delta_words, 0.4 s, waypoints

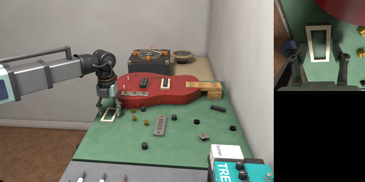R -138 509 856, 0 100 0, 98 0 -18, 62. Base. Camera 526, -2 44 90, 100 5 0

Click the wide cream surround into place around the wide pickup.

R down 2 close 40
